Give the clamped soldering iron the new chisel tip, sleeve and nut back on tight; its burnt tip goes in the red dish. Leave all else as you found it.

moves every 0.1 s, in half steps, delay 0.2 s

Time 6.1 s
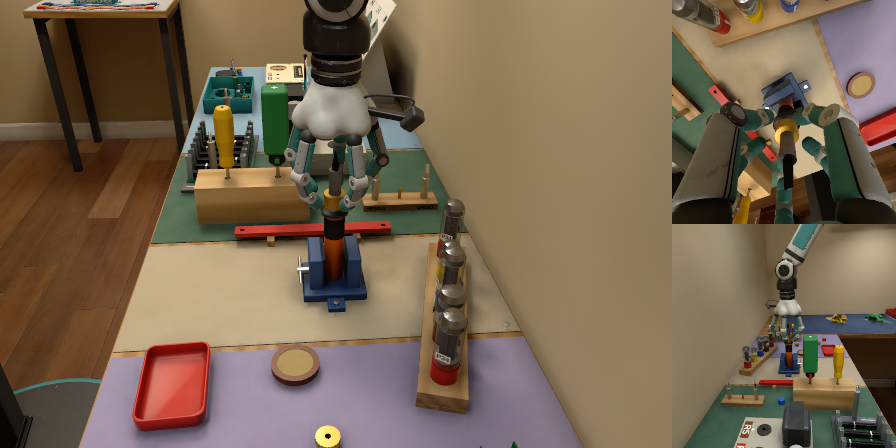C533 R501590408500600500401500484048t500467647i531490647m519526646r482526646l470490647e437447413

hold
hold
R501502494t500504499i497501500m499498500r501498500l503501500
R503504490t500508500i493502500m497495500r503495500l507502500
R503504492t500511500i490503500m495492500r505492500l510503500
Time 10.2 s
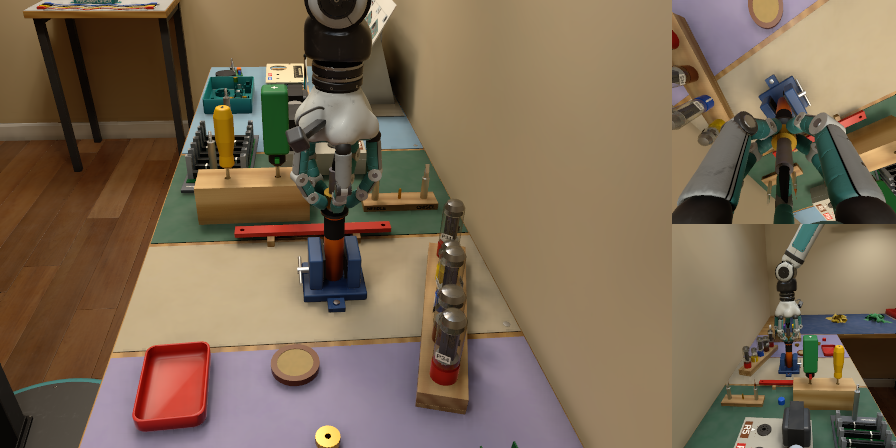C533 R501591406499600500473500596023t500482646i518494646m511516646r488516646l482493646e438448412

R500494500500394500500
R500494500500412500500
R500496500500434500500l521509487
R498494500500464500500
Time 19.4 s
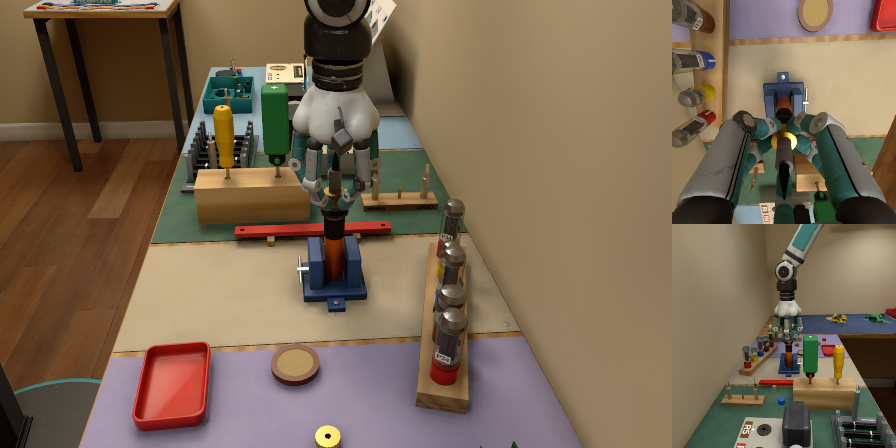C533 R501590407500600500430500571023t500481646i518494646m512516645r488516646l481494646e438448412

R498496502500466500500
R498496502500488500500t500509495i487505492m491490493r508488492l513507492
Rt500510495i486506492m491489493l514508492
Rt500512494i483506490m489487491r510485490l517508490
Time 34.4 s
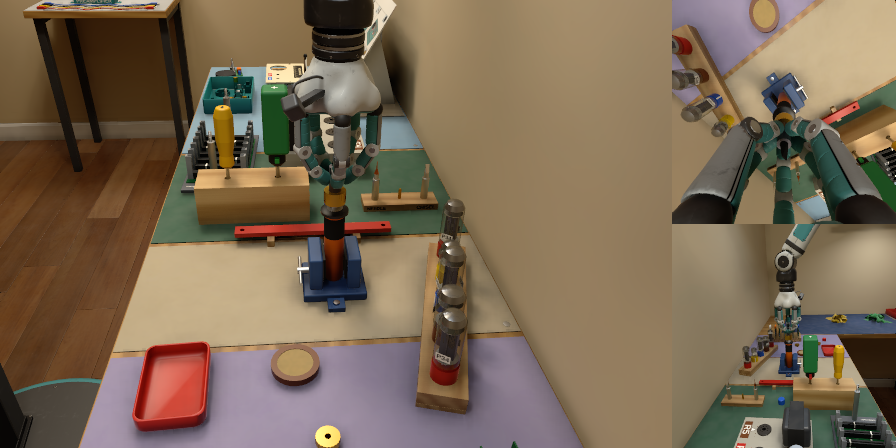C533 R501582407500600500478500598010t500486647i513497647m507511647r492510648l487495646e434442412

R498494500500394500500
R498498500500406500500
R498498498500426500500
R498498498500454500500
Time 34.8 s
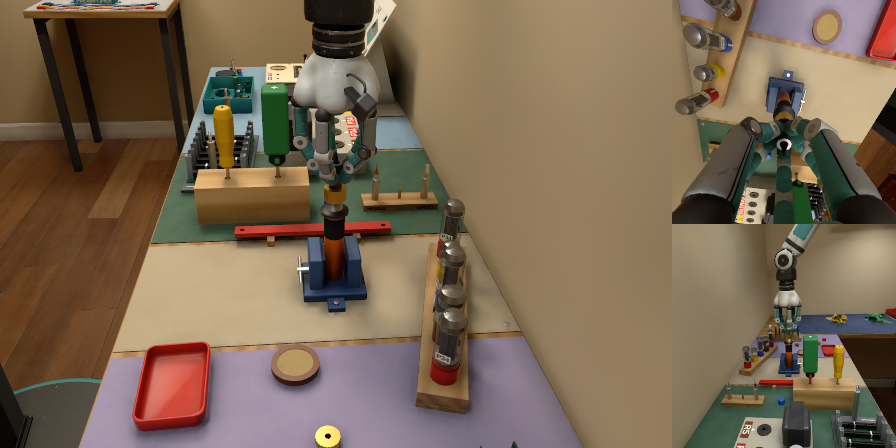C533 R501581407500600500416500555010t500486647i513496647m508510647r493510648l487496646e434442413

R498498498500480500500i483505490m490486490l514503492
hold
hold
R498478500
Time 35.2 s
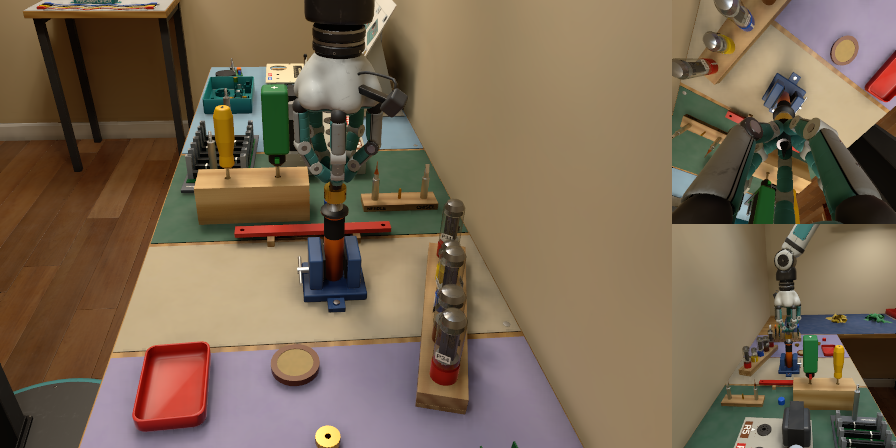C533 R501581407499600500404500529010t500486647i513495647m509510647r494511648l487497646e434442413

R498456500i483506490m489486490r510484490l515502492
R498438500500500498500
R498432500
R496430497i485506491m489488491r509484489l516501491
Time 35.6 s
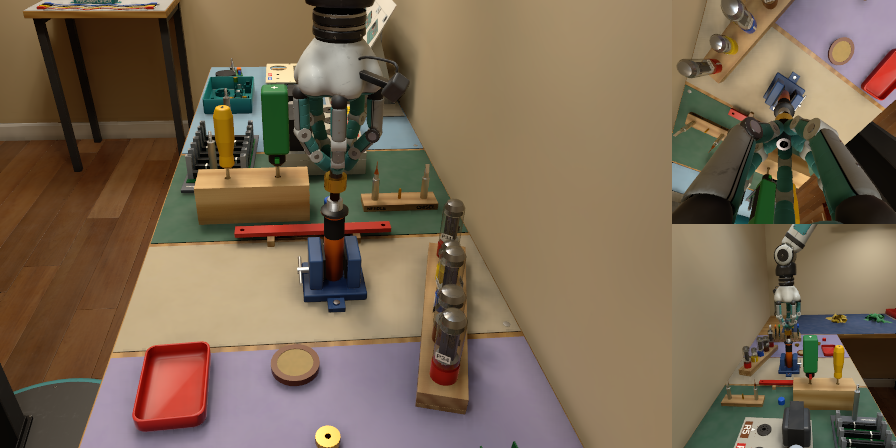C533 R501576407500600500404500529010t500486647i513495647m508510647r494511648l487497646e432440413

R490434497t500512493i487506492m490490492r508484489l515501491
R471448492500504500500t500514492i485506491m489489491r509483488l517501490
R447464487500508502500i485505491m490488491
R422480477500512500500r509483489
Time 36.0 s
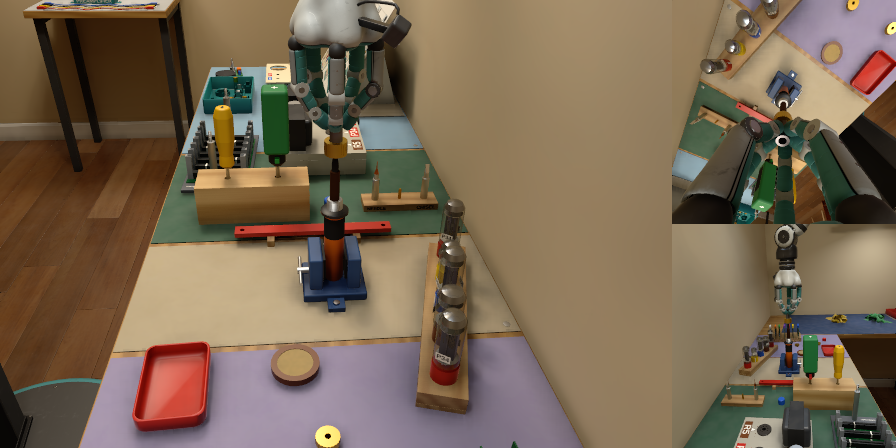C533 R500562406501600500404501529010t500485647i512496647m507509647r493511648l486496647e425432413

R407494473500516500500
R407514475500516500500
R418532479500516502500
R438558483500518502500
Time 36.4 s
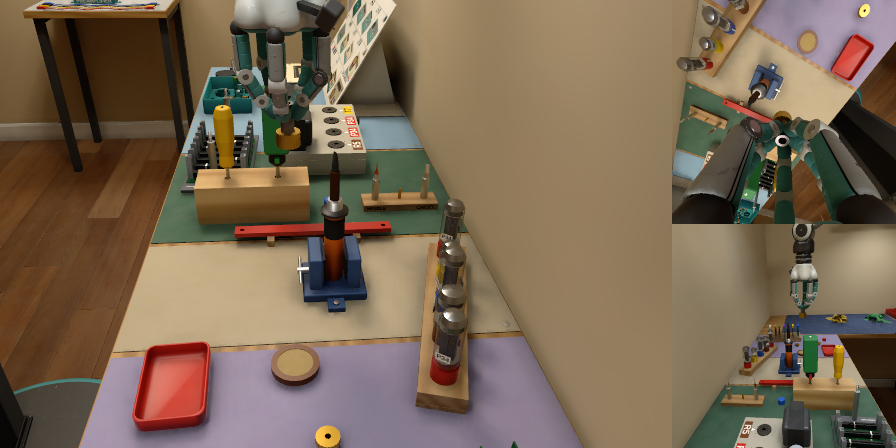C533 R483559402501600500408501538010t500485647i512496647m507510647r493510648l486495647e415423412

R455580488500518500500
R473594492500518500500
R486600496500518500500i485504491m491489492r508483488
R494602497500518500500
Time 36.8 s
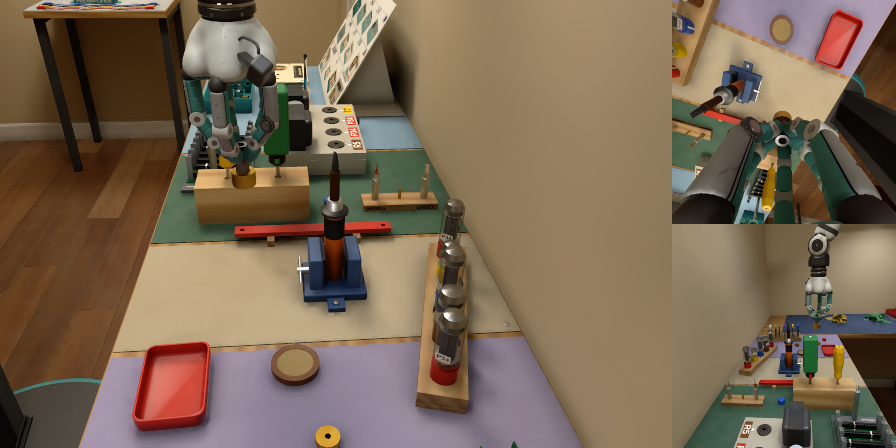C533 R471573399500600500413500550010t500485647i512496647m507510647r493510648l486495647e415424409

R496602499500516500500
R496602499500510500500
R498600500500506498500
R498588500i486503492l518503489
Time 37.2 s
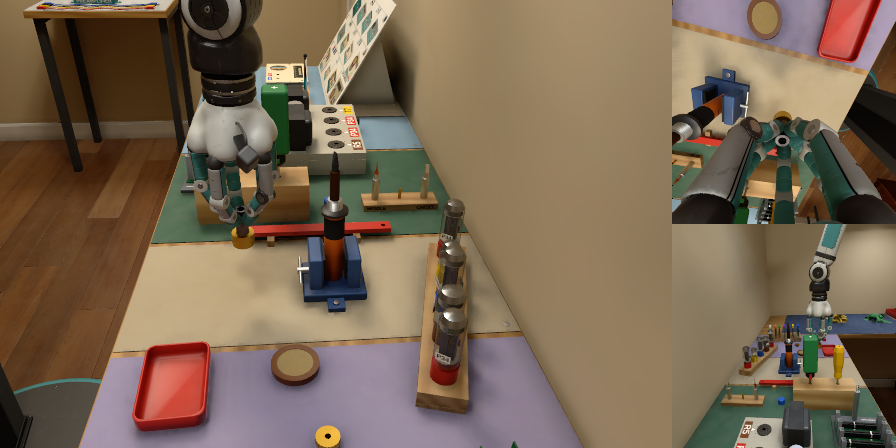C533 R470595399499600500420499560010t500485647i512496647m506510647r493510648l486495647e429437406

R498574500
R498554500
R498538500
R498528500m492490493r508483489
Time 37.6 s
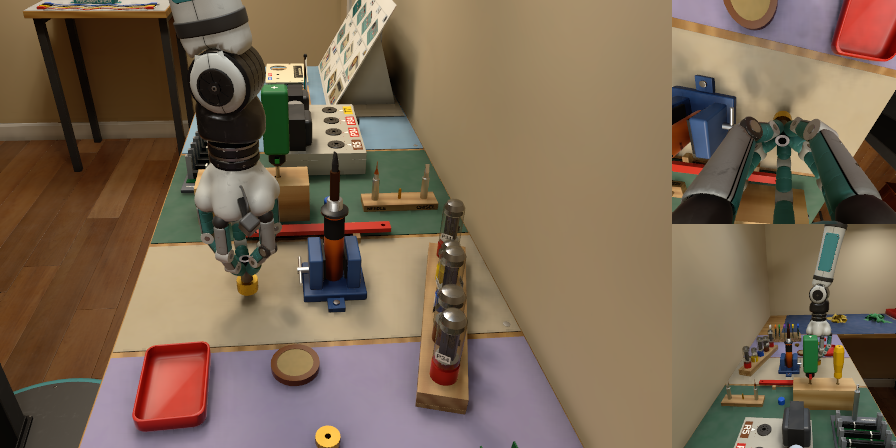C533 R471614399500600500421500561010t500485648i512496647m506510647r493510648l486495647e439452404

R498522500t500511494i490501495m495494496r505487492l513502492
R498514500
Rt500512493i489502494m494493495r506485491l515503491
Rt499513493i488502493m493491494r507484490l516503491
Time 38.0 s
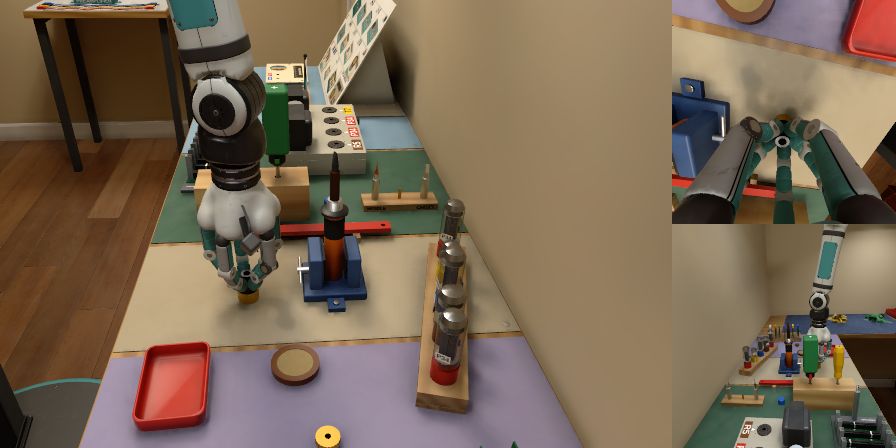C533 R471619399500600500421500561010t500485647i512496647m506510647r492510647l486495646e442458404

Rt499514492i486503492m492489493r509483489l518503490
Rt500511494i489502494m494492495r507487492l513503493
Rt500504499i496501499m498497499r502495498l505501498
Rt500499500i501500500m500501500r499500500l499500500
Rm500501500r499500500
Rt500499499i501500499m500501499r500501499
Rm501501499r500501499l499499499
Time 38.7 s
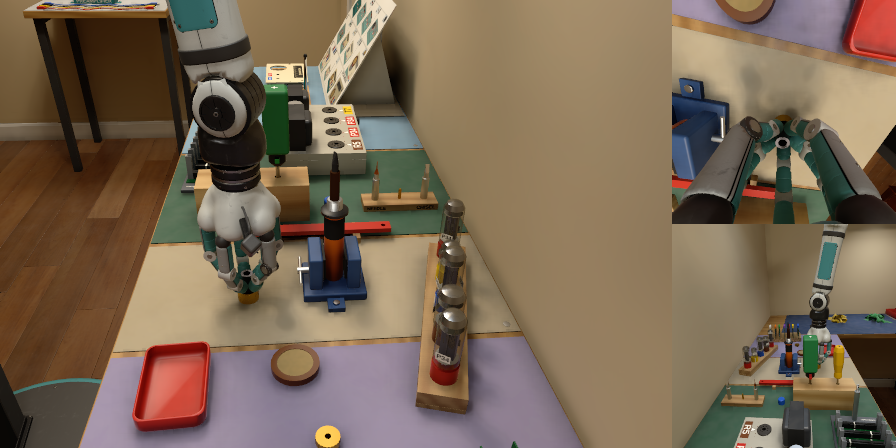C533 R471619399500600500421500561013t500484648i513496647m507511648r491511648l485495646e442459404

Rt500497500i503499500m502502500r499502500l497499500
Rt500493500i507497500m506507500r495507500l493497500
Ri508497500l492497501
Rt500496499i505498500r497505499l495498500
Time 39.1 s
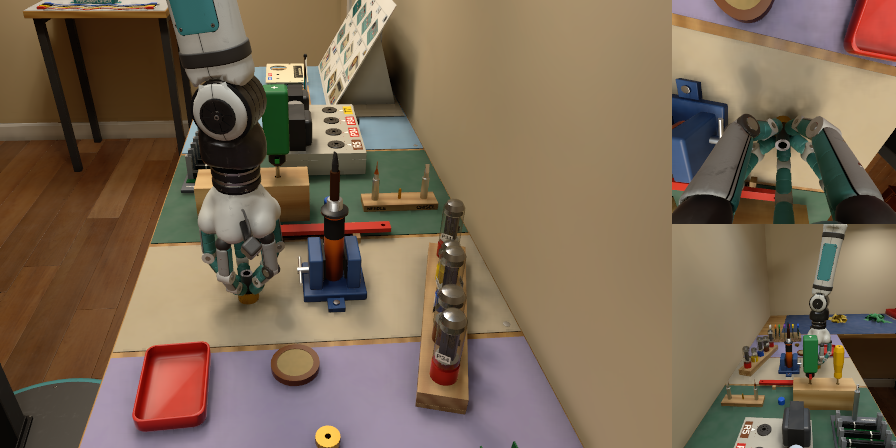C533 R471620399500600500421500561017t500482647i515495647m508513647r490513647l483495646e443459404

Rt500499499m502502500l499500500
hold
R498496500l502501500
R498478500
R498458500
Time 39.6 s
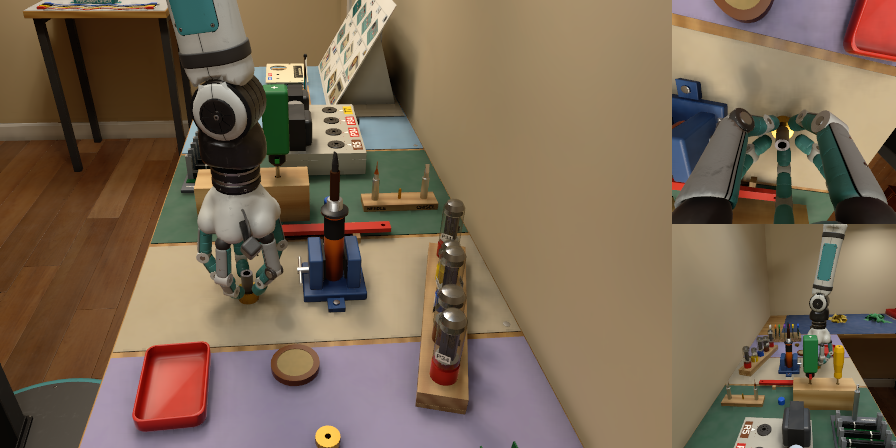C533 R471620399500600500421500561029t500477646i521493647m513518647r487518646l477493646e443459404

R498434500
R498416500
R498404500
R498398500
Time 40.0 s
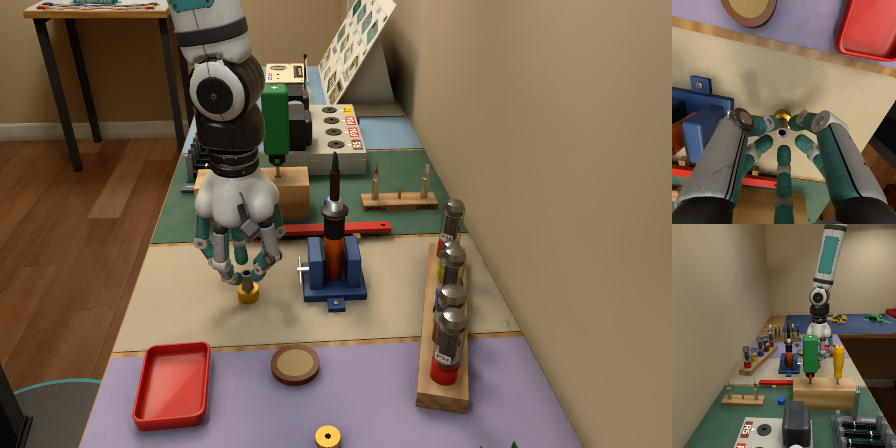C533 R471612399500600500421500561029t500477646i521493647m513518647r487518646l479493646e439452404

R500396500
R502396500
R510398501
R520402505
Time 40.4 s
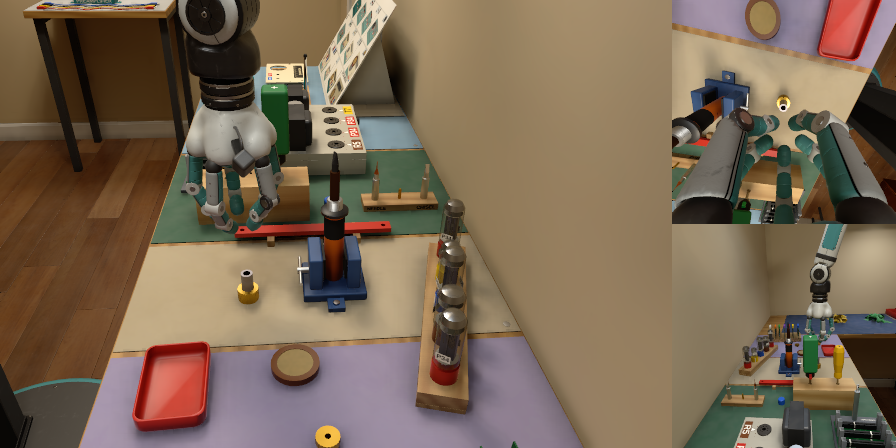C533 R471591399501600500421500561029t500477646i521493647m513518647r487518646l479493646e428436407

R535416509
R553436513
R570462520
R584484524
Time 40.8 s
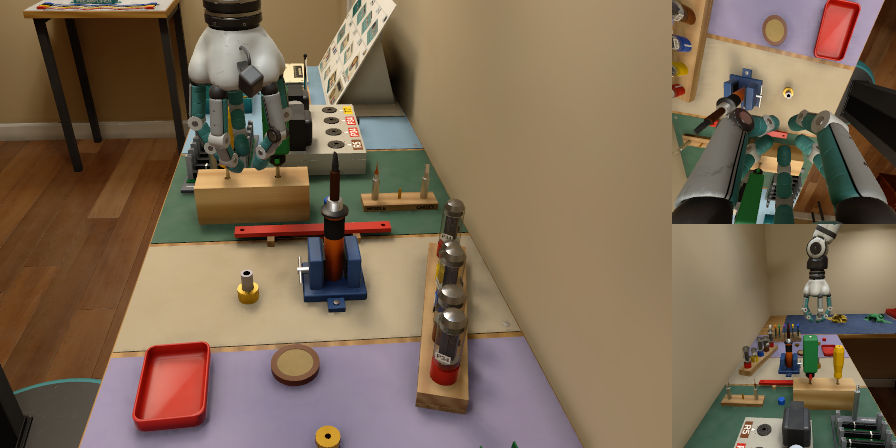C533 R475571400501600500421501561029t500477646i521493647m513518647r487518646l479493646e417425410

R588500524
R582512521
R557528514
R531544508
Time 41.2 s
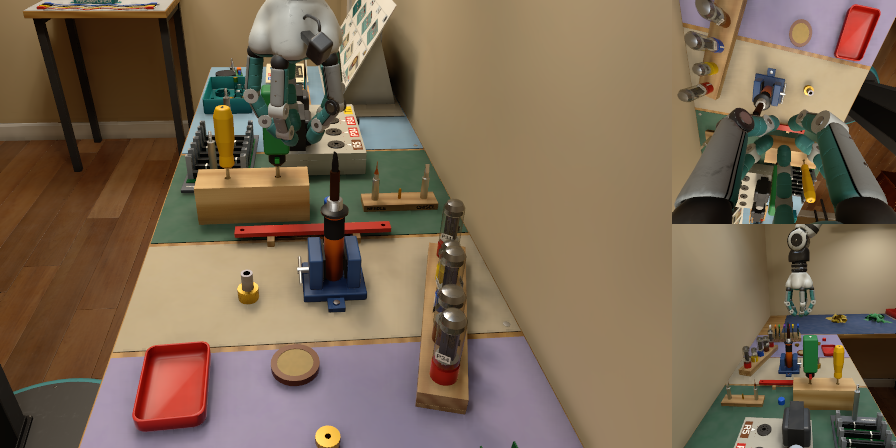C533 R492566404500600500421500561029t500477646i521493647m513518647r487518646l479493646e422429412

R512556504
R502560500
R498552500
R498536498
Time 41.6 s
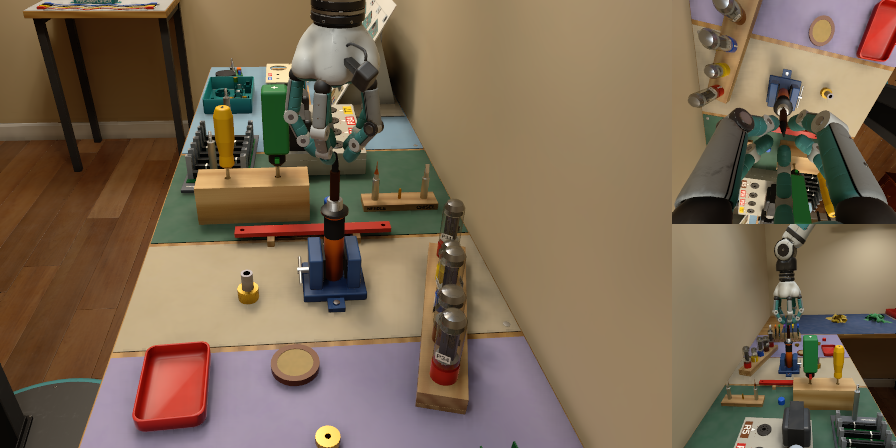C533 R501575407500600500421500561029t500477646i521493647m513518647r487518646l479493646e431438413

R498518498
hold
hold
hold
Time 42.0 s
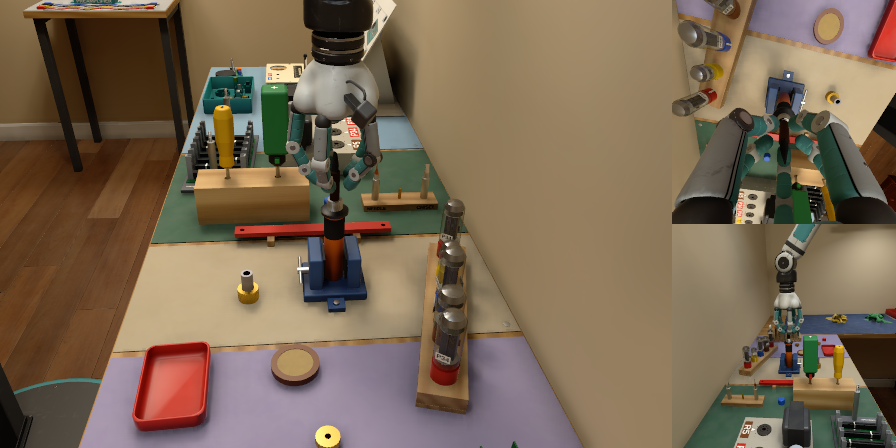C533 R501583407500600500421500561029t500477646i521493647m513518647r487518646l479493646e435443412

Rt500503500i497501500m498497500r502497500l502501500
R498498500t500504500i495502500m497495500r503496500l504501500
Rt500504500
Rt500504501i495502500m497495500r503496500l504501501
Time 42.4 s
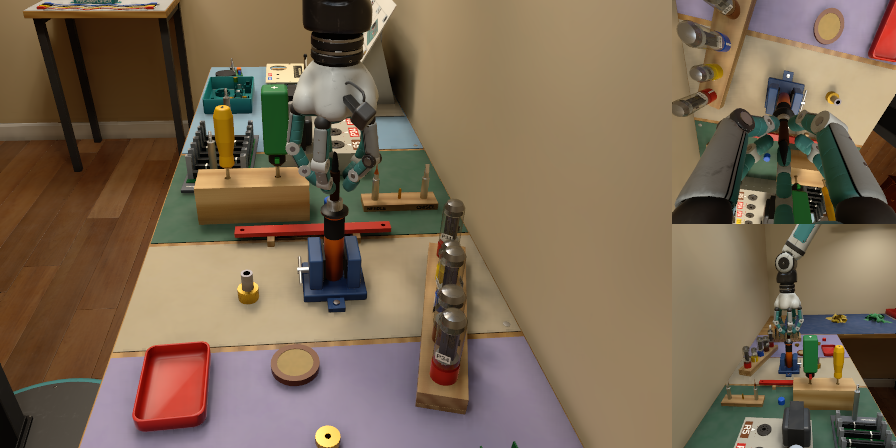C533 R501583407500600500421500561027t500478646i520493647m512517647r487517647l480494646e435443412

Rt500504501i495502500m496495500r503496500l504501501
Rt500505500i495501500m496495500r503496500l505502500
Rt500506500i494502500m496495500r503496500l506502500
Rt500506499i494502499m496495499r503495499l506502499
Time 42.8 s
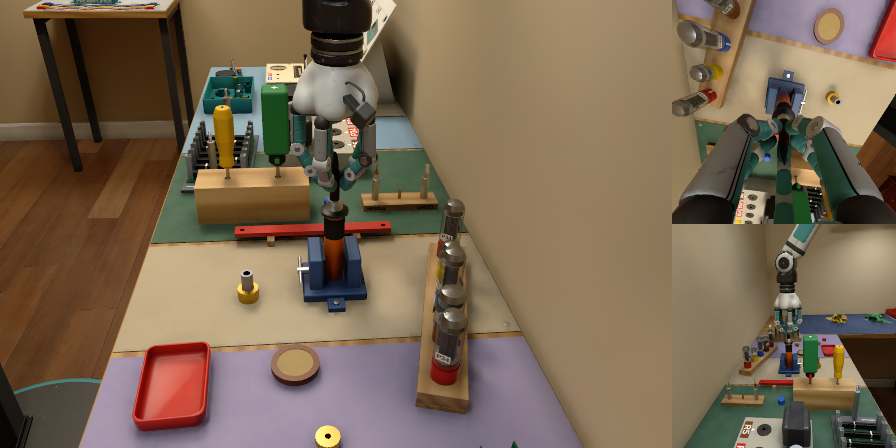C533 R501583407500600500421500561015t500484647i514496647m509512647r491513647l484495647e435443412

Rt500502500i494502500m499498499r503495500l502500500
Rt500503498i495501497m496495497r503496498l505502497
Rt500507496i490503493m493490493r506492494l511504493
Rt500512493i484505488m490485489r509488489l516505489
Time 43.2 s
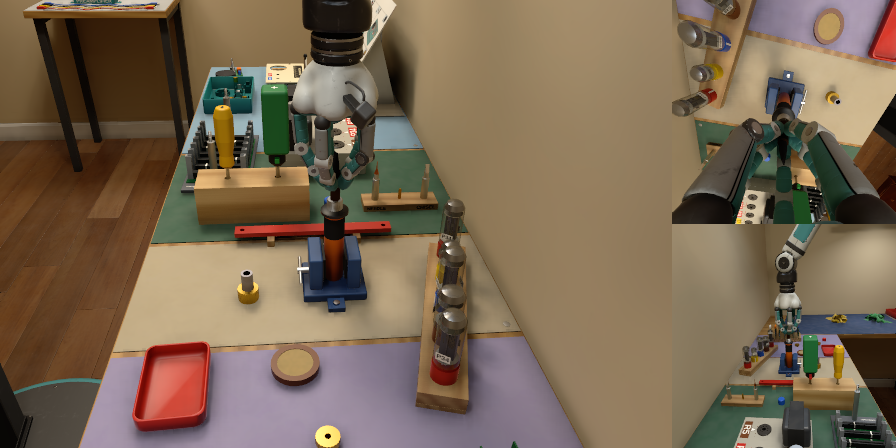C533 R501583407500600500421500561009t500487648i511497649m507510648r492510648l487496648e435443412

R498488500m489485489r510487490l517505490
R498468500l516505490
R498450500r509488491
R498438500
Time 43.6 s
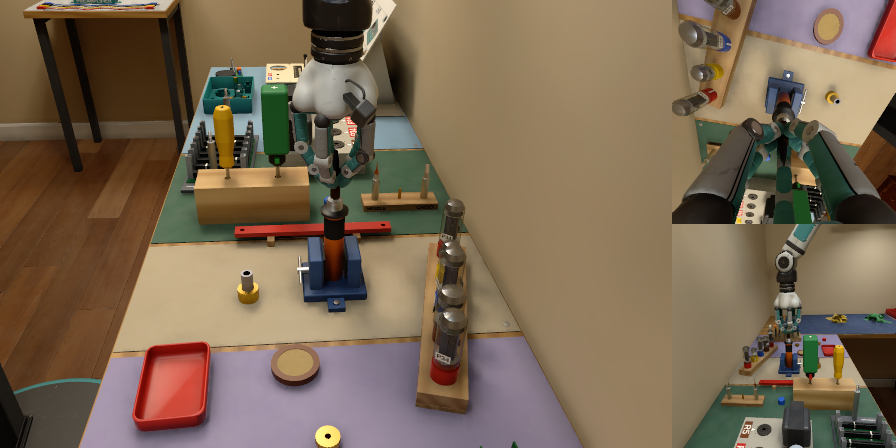C533 R501582407500600500421500561007t500488647i510497647m506508647r493509646l488496647e434443412

R489438490500502500500
R476444472500506500500
R458458452500512500500
R441472433500518500500
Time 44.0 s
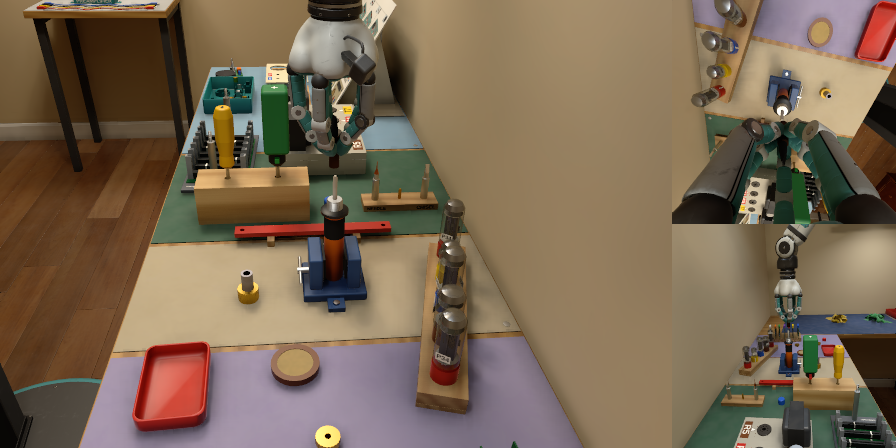C533 R500570405500600500422500562007t500488647i510496647m506508647r493509646l488496647e429436413

R430486422500522502500
R426494419500524502500
R426498419500526500500
R428498419500526500500
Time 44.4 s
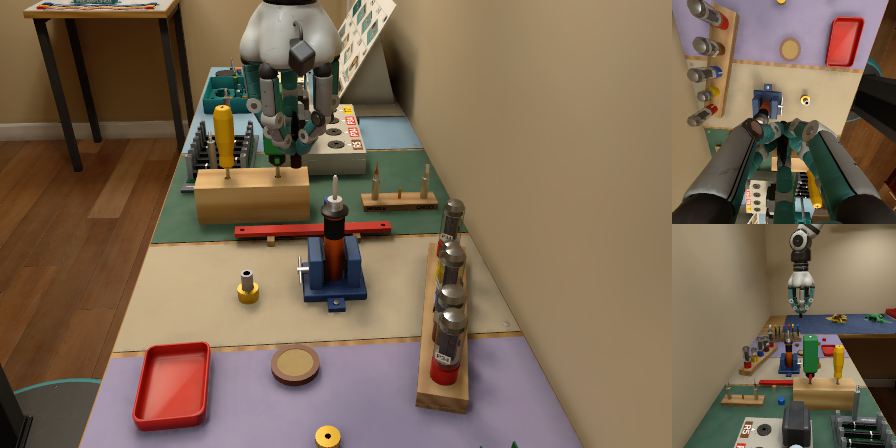C533 R487565391500600500431500572007t500488647i510496647m506508647r493509646l488496647e420428407

R426504421500526502500
R428510421500528502500
R432524424500526500500
R437538431498524500500
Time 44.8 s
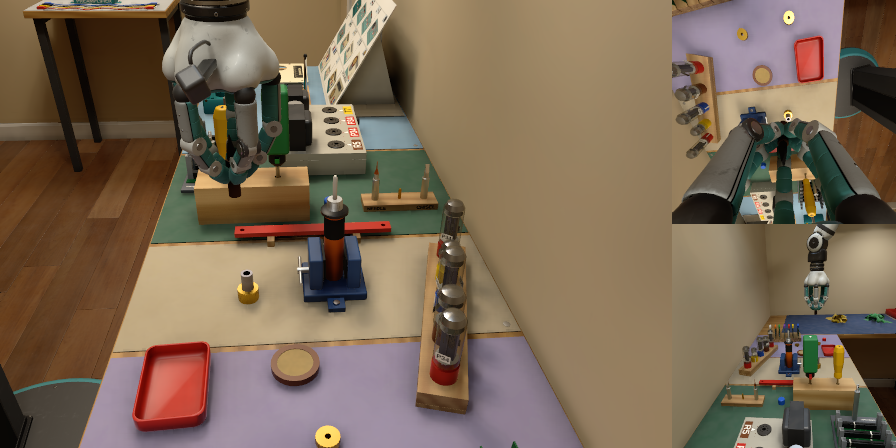C533 R472566374500600501446500584007t500488647i510496647m506508647r493509646l488496647e413424399

R445558442498522502500
R458578456498522500500
R472592470500520500500i485505491r508487491l516504491
R482600483500514500500
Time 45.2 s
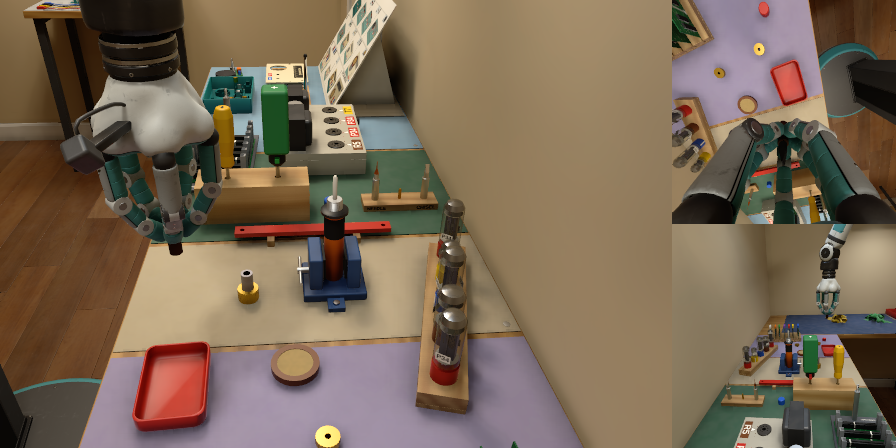C533 R459576361500600500462500593007t500488647i510496647m506508647r493509646l488496647e412426390

R491596493498508500500
R496582499
R498562502
R498542502
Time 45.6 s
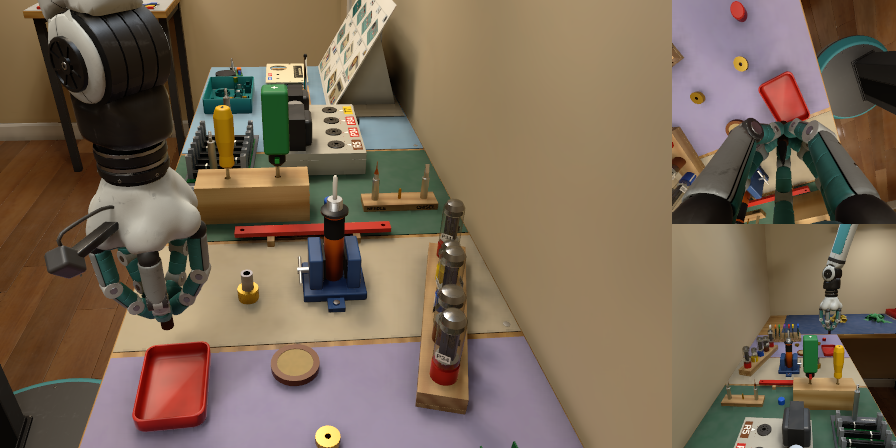C533 R456597357500600500471500596007t500488647i510496647m506508647r493509646l488496647e421439381

R496522501
R498506502
hold
hold
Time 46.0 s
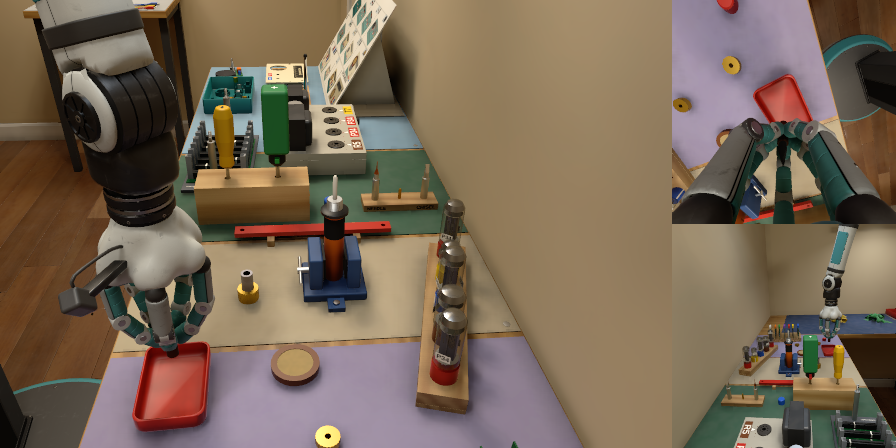C533 R456605357500600500471500596007t500488647i510496647m506508647r493509646l488496647e425447378

R498498500
R498506500
R498520500
R498534502
R498546502
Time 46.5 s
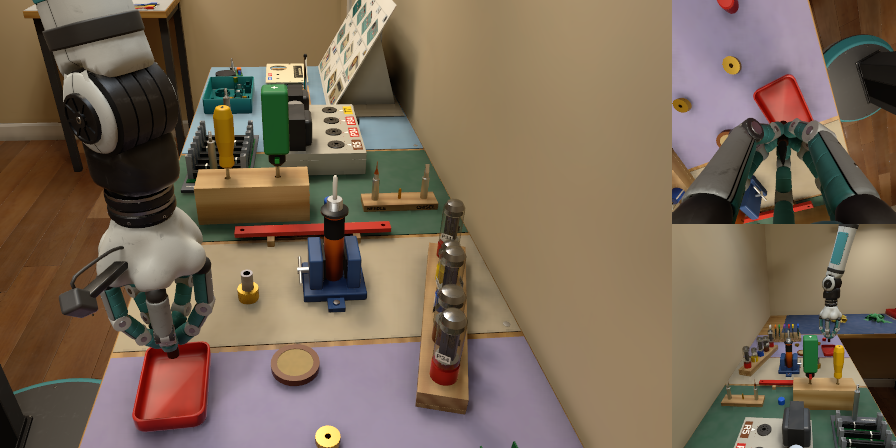C533 R456606357500600500471500596007t500488647i510496647m506508647r493509646l488496647e426448377

R498544502t500512493m490486489r509488491l516505490
R498534500
R498522500
R498518500
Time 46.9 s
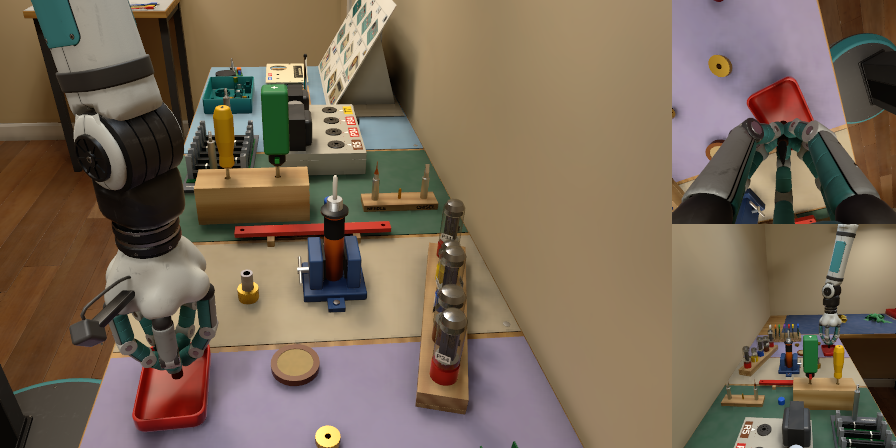C533 R456614357500600500471500596007t500488647i510496647m506508647r493509646l488496647e429455375

R498512502
hold
hold
hold
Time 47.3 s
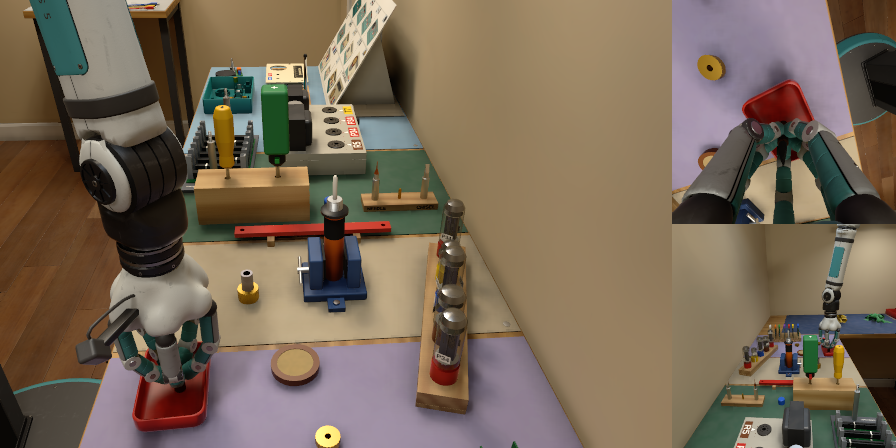C533 R456619357500600500471500596007t500488647i510496647m506508647r493509646l488496647e431459374

hold
Rt500509495i488504493m493489493r507491494l512503493
Rt500503499i496501498m497496498r502497498l504501498
Rt500499500i501500500m500501500r499500500l499500500
hold
Rt500499499m500500499r500500499
Ri501500499m501500499r500501499l499500499
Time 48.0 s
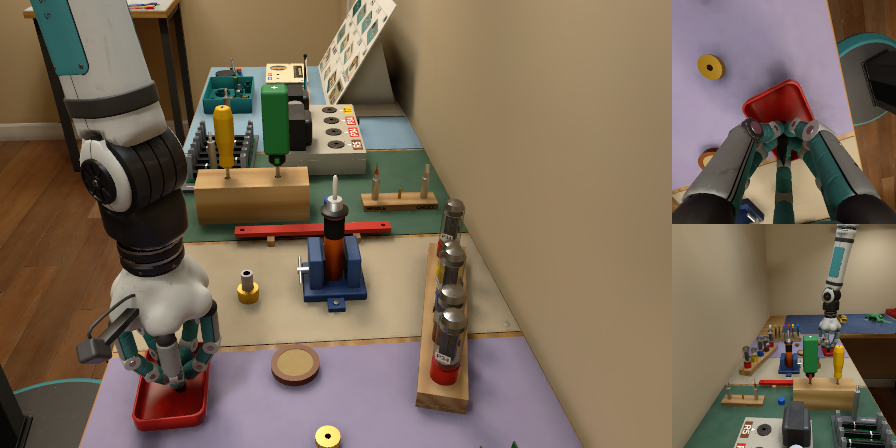C533 R456619357500600500471500596009t500486647i512496647m507510648r492510647l487496647e431459374

Rt500497499i503499499m502502499r499503499l497499499
Rt500493500i508497499m505507499r496506500l494498499
Rt500491500i510497500m507510499r494508500l491497500
Rt500494500m505508500l494498500
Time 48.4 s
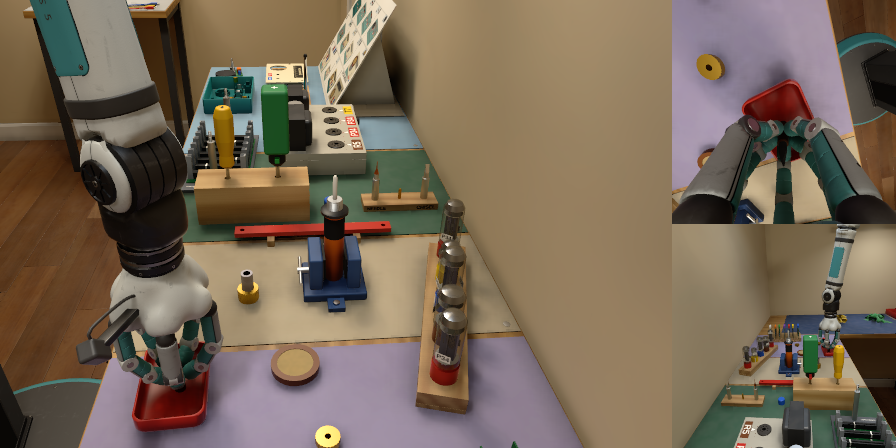C533 R456619357500600500471500596015t500483646i515495646m509512646r491513646l484495646e431459374

Ri504499501m503504501r498503501
hold
R498496500
R498478500
R498456502
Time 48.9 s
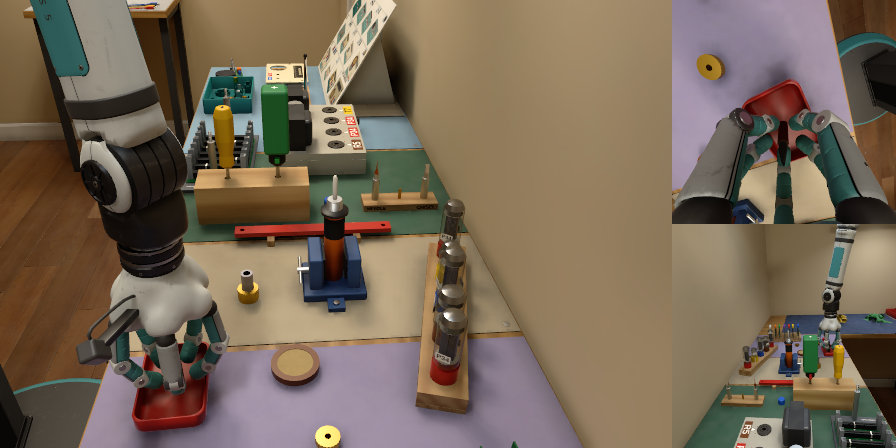C533 R456619357500600500471500596030t500477646i522493647m514519647r486519647l478493646e431459374

R498434502
R498418502
R501404504
R505396511
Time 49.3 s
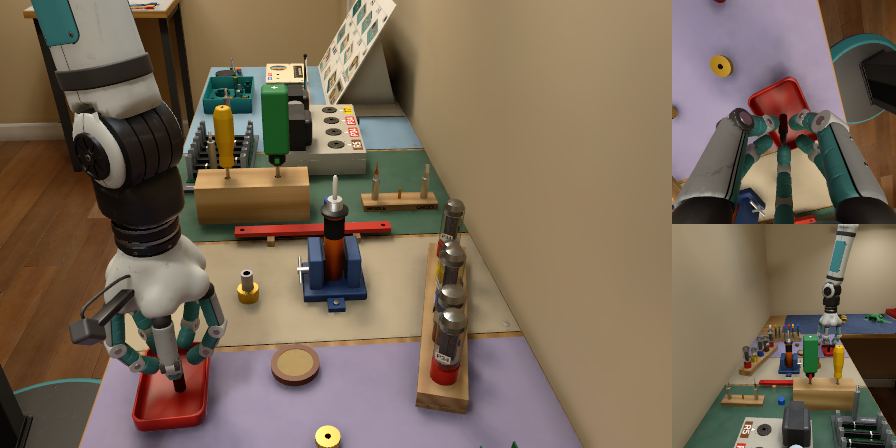C533 R456611357500600500471500596030t500477646i522493647m514519647r487518647l478493646e428452376

R513396522
R524400534
R536412547502504500500
R546428561502508500500
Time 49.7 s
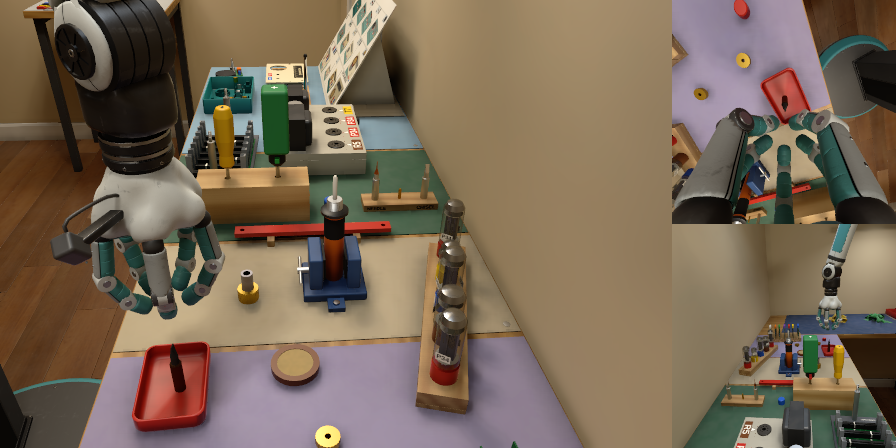C533 R458590359500600500471501596030t500477646i522493647m514519647r487518647l478493646e419436384

R554450574500510500500
R559468581500512500500
R563484583502514500500
R565492584502514498500
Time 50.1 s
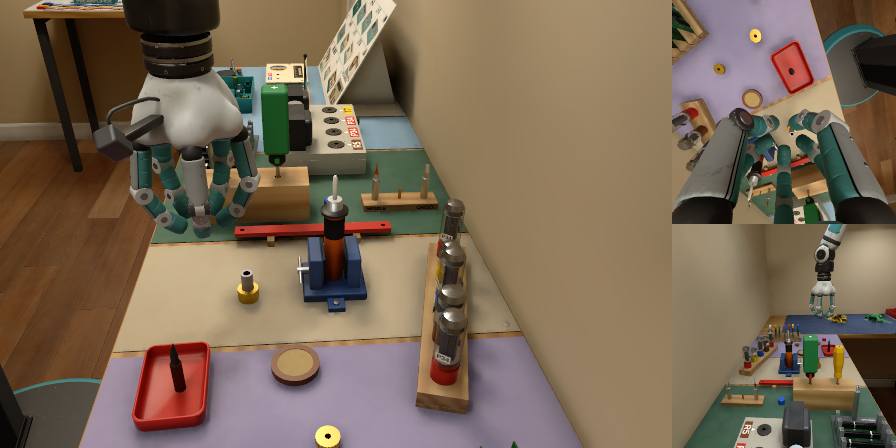C533 R468575372500600500475501597030t500477646i522493647m514519647r487518647l478493646e416427395

R563498585501514496500
R561498587501514494500
R563498585503514492500
R563498585503516492500
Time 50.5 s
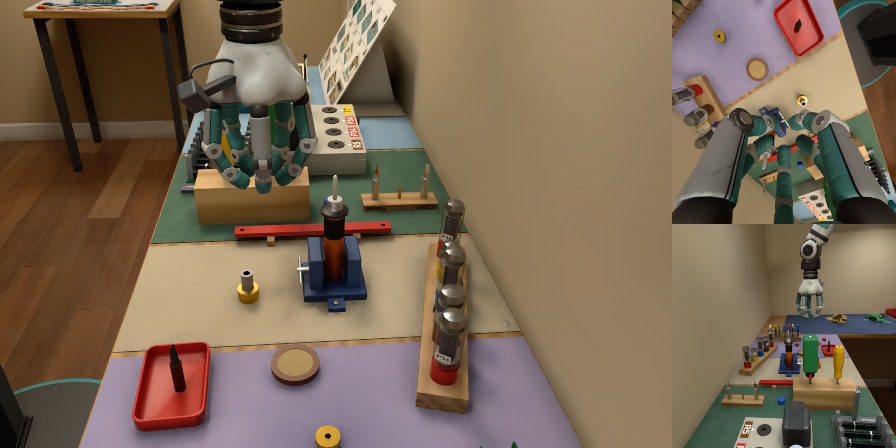C533 R482573390501600500485501599030t500477646i522493647m514519647r487518647l478493646e421429405

R563498585503516492500
R563498585503514492500
R561500583503514492500
R561498583501516490500
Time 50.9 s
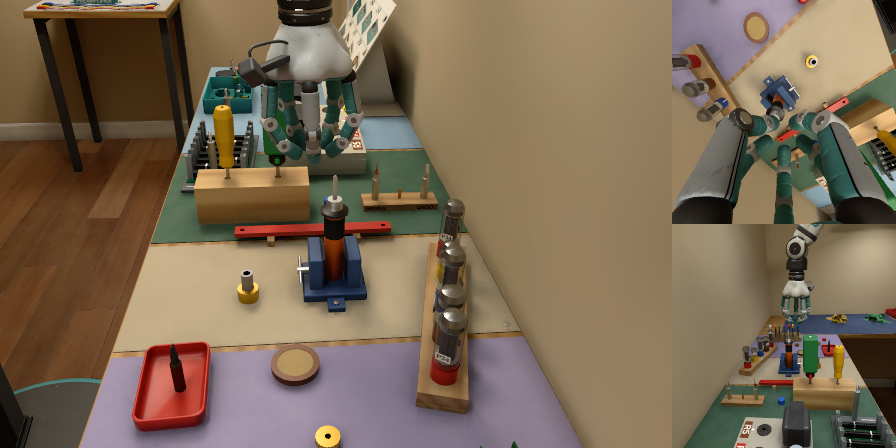C533 R496573408506600500497500600030t500477646i522493647m514519647r487518647l478493646e426433414

R563498585503516490500
R563498585503514492500
R563498583503514492500
R563498583503512492500
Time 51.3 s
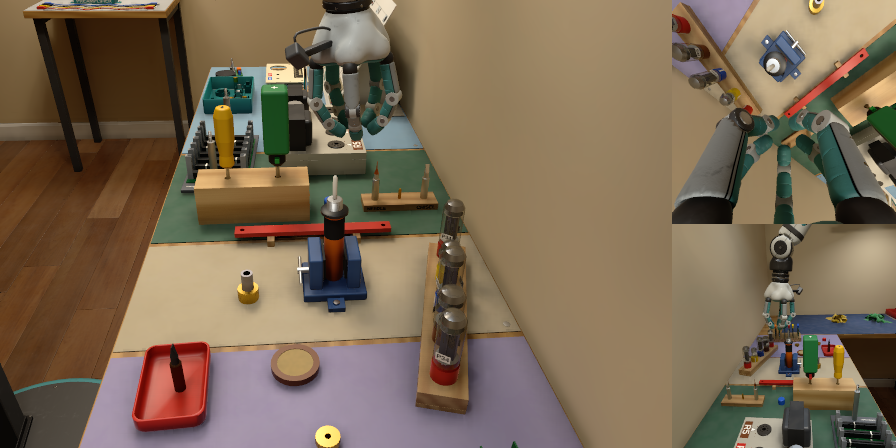C533 R510573427512599501508499600030t500477646i522493647m514519647r487518647l478493646e431438422

R563502583503512494500
R563508583503512496500
R561522581503510496500
R558536577503506496500
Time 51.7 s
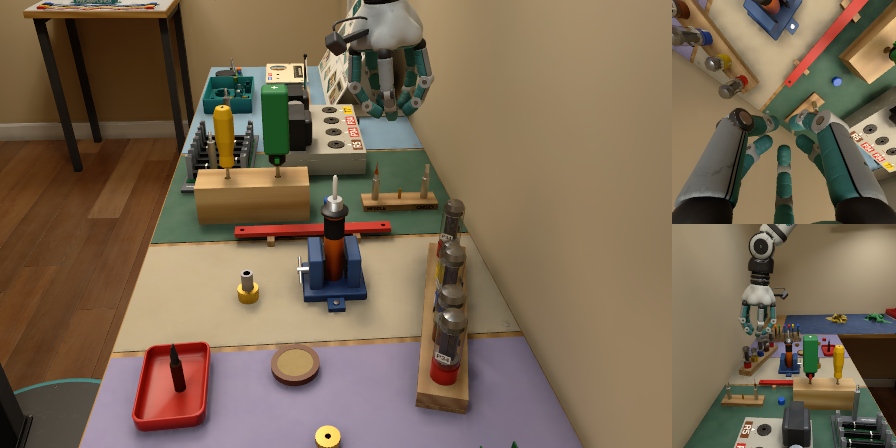C533 R524573445516599501517497598030t500477646i522493647m514519647r487518647l478493646e436446431

R550556565502504498500
R539574552
R524584532
R512582516
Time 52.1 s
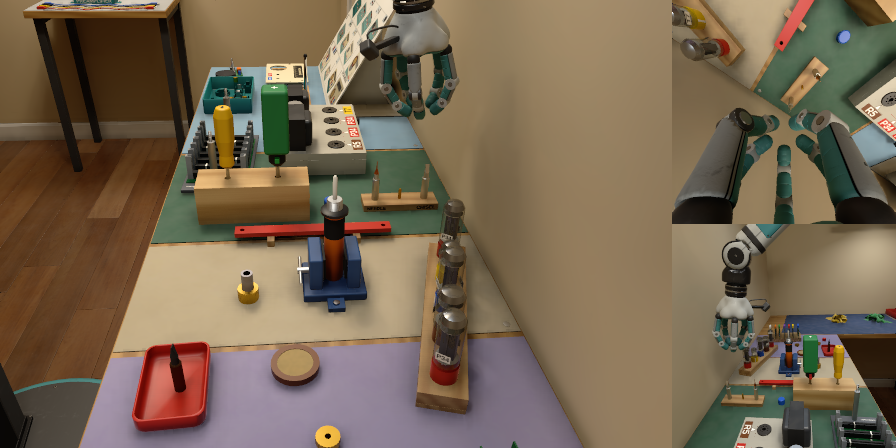C533 R537581461517599501523495597030t500477646i522493647m514519647r487518647l478493646e443463439

R503562505
R500540500
R498518498
R499508496
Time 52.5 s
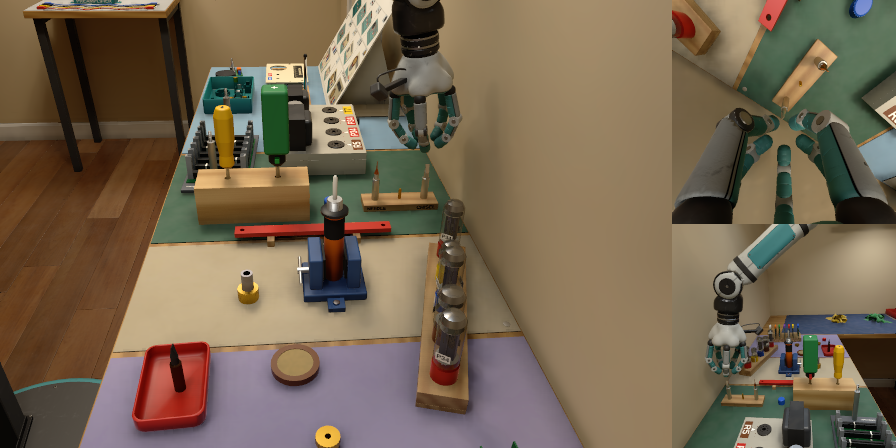C533 R541598467517599501523495597030t500477646i522493647m514519647r487518647l478493646e447480443

hold
hold
hold
R503518494
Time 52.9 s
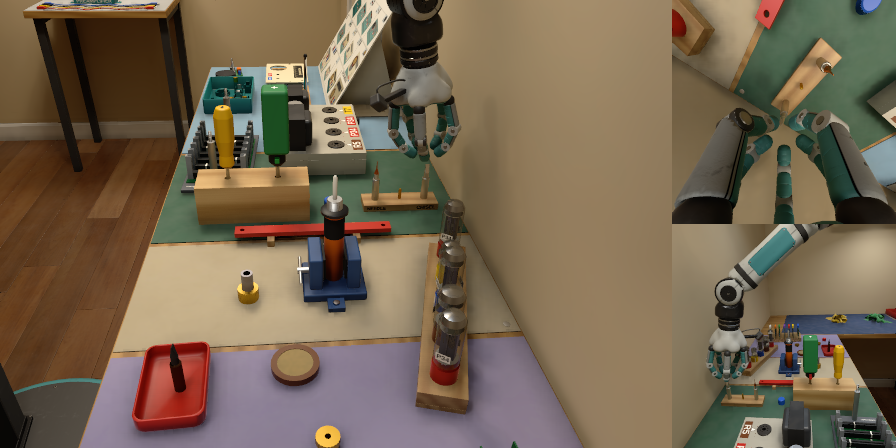C533 R541600466517598501523495597030t500477646i522493647m514519647r487518647l478493646e448483443

R507542493
R505558493
R503558496
R498546498
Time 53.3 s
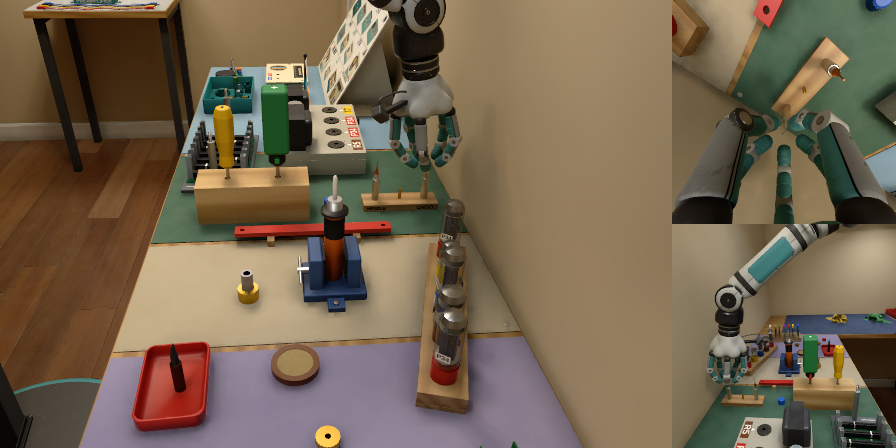C533 R542607466517599501523495597030t500477646i522493647m514519647r487518647l478493646e448488442

R496532497
R498514498
R498506498
hold
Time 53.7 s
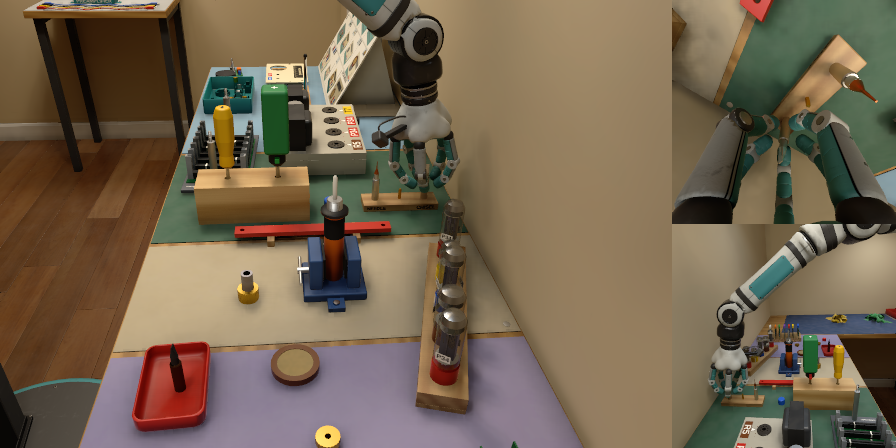C533 R542616466517599501523495597030t500477646i522493647m514519647r487518647l478493646e448498442

hold
R498498498
hold
Rt500501501i498501500m499498500r501498500l501500501
Rt500504501i495502500m497495500r503495500l504501501
Rt500505500i495502500l504501500
Rt500506500i494502500m496495500r504495500l506502500
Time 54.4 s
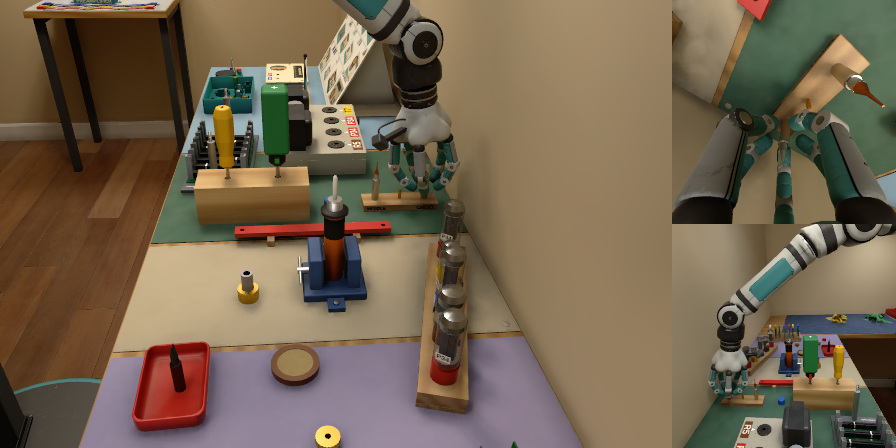C533 R542616466517598501523495597029t500477646i522493647m514519647r487518647l478493646e448500442

Rt500506499i494502499m496495499r504495499l506502499
Rt500505500i494502500m496495500r504495500l505502500
Rt500505500i494502500m496495500r504495500l506502500
Rt500505500i495501500m497496500r502497500l505502500
